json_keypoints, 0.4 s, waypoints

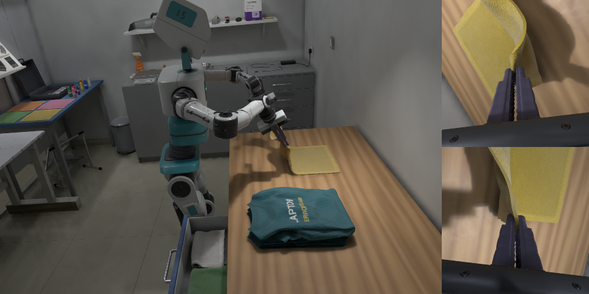R 495 -207 970, 44 18 -88, 90 -6 44, 3. L 499 9 970, 42 -29 -86, -74 44 -51, 5. Base. Camera 188 -1645 1697, 0 90 -44, 99 -5 -9
{"right": {"points": [441.7, -227.9, 1075.5, 484.3, -206.1, 964.8, 505.2, -207.6, 975.1]}, "left": {"points": [448.4, 43.9, 1073.1, 489.9, 14.2, 963.8, 508.1, 3.4, 976.4]}, "base": [0.0, 0.0, 0.000]}

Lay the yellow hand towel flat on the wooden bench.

{"right": {"points": [341.9, -227.3, 985.5, 366.8, -203.7, 869.9, 389.3, -204.9, 876.9]}, "left": {"points": [348.1, 46.9, 982.9, 374.0, 15.7, 869.6, 389.9, 6.5, 877.5]}}
